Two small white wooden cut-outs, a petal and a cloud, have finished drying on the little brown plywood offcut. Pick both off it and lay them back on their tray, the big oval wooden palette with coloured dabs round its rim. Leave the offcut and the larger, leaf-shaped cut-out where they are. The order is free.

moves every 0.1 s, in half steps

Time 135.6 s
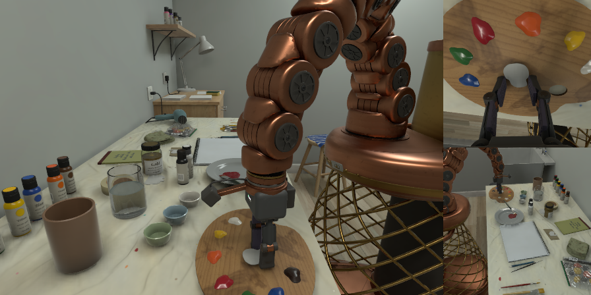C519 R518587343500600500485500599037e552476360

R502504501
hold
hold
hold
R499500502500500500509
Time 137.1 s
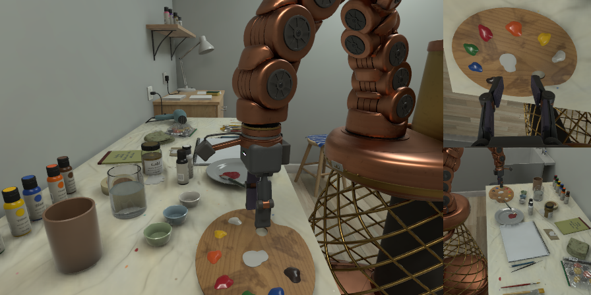C519 R515566350500600500485500599046e555464365

R469420576
R461442590500502500500
R457458602502504501500
R456474605501506503500
R453488606501508503500
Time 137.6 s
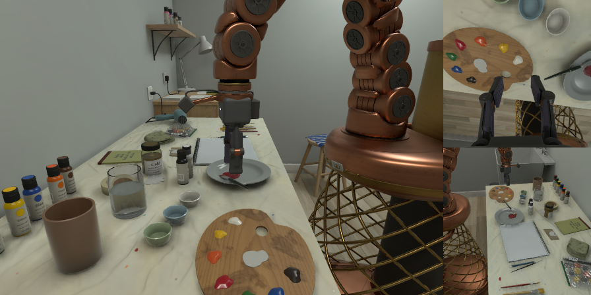C519 R505554374499600499488501599046e551452382

R453496608501508503500
R452500610503508503500
R454500611503510503500
R452500610502510505500
R451502612502510505500
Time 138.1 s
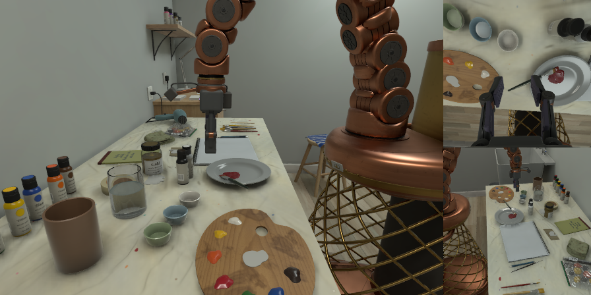C519 R493554402496600500496500600046e540450400

R454502611501512504500
R454502611501512504504
R454500611502512505500
R454500611502512505500
R452500610501512504500
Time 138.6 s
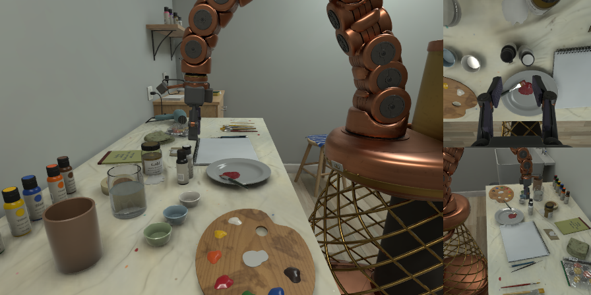C519 R481554430493600500507500600050e531451421

R452500610501512504500
R454500611502510505500
R454502611502510505500
R450500610502510505500
R452506610501510504500
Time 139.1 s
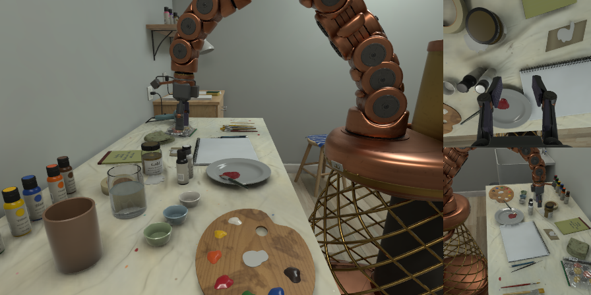C519 R469554458491600501516500599050e523455444

R453514608501508504500
R456530605501508503500
R457542602502506505500
R461562592
R465576579501504504500
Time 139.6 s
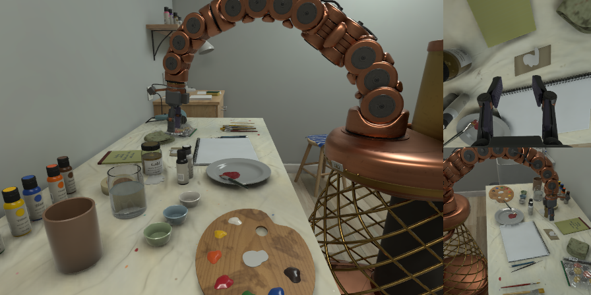C519 R459565484489599502521500598050e514467465

R472590560
R481588542
R487574525
R495556513
R497534508
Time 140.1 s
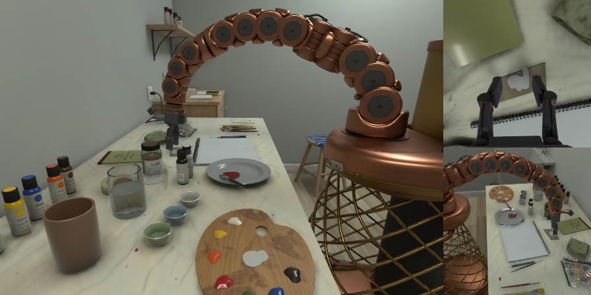C519 R455583492489599502522501598050e508484475

R499514504
R497502501502500501500
R500500500
hold
hold
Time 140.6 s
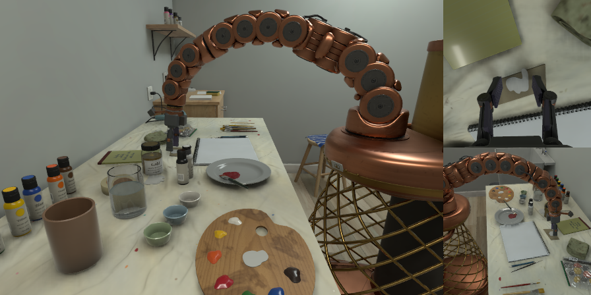C519 R455584492488599503522500598050e508486475

R498506499
R500510500
R500512500
R500508500
R500508500
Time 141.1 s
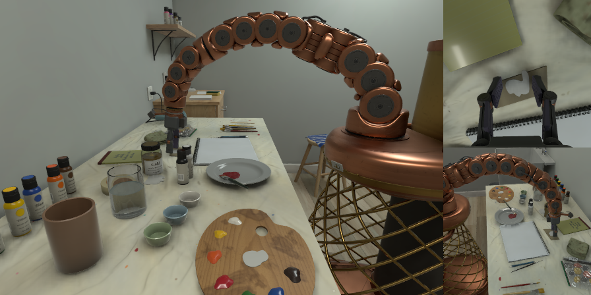C519 R455586492488599503522500598050e507487475

R500510500
R500512500
R500512500
R502512501500500500490
R502510501500500500490
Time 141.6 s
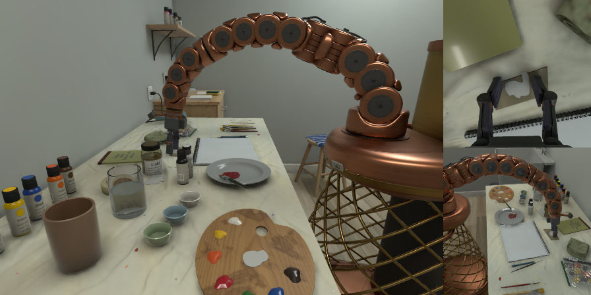C519 R455587493488599503522500598051e507488475

R503510499500500500490
hold
R501514498500500500494
hold
hold
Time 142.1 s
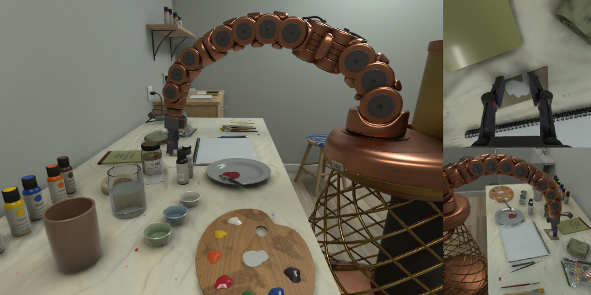C519 R455587492488599503522500598042e507488475

R502512501500500500496
hold
hold
R503500499
R503484497
R505454491
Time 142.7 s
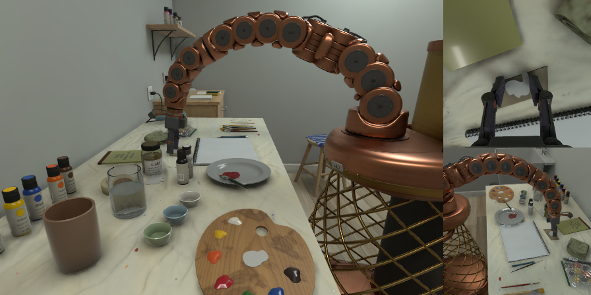C519 R455586492488599503522500598041e508487475

R507428486
R511410476
R515406463499500497500
R525408447
R534420434
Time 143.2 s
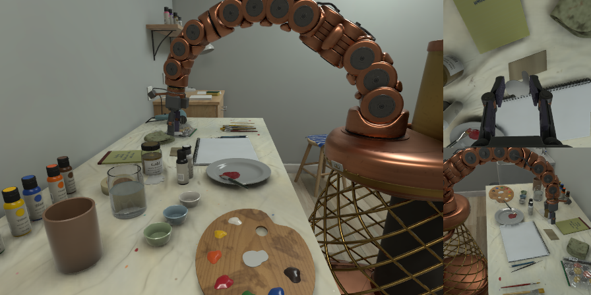C519 R459565485487599503522500598041e514469467

R542438419
R545454410
R548472402e536458413
R548484401
R550494401
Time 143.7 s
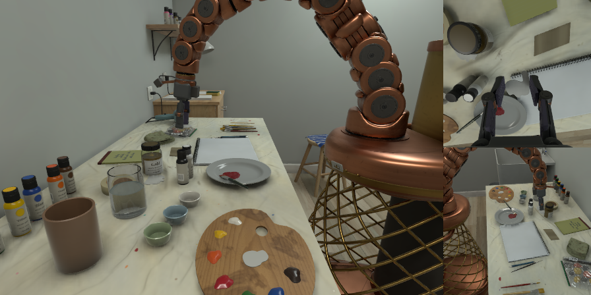C519 R471554462487599503522500598041e524455446

R552498397
R552498397
R551500399
R551500399
R552498397
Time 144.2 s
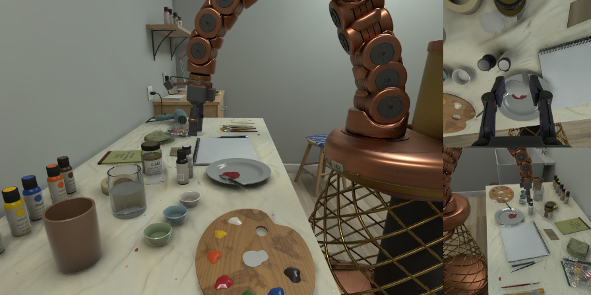C519 R484554436488599503522500598041e534450424

R551500399
R548500401
R551500399
R549498399
R549498399
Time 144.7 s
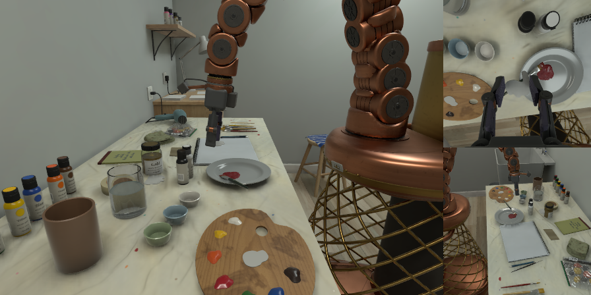C519 R497554410488599503522500598041e546448403

R551500399
R553502400
R551502399
R551502399
R551504399
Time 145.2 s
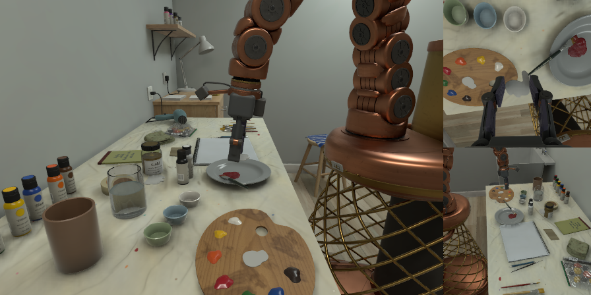C519 R511554384488599503522499598041e560449384

R550512401
R548524402
R546540408
R543556416
R539574427e519558441
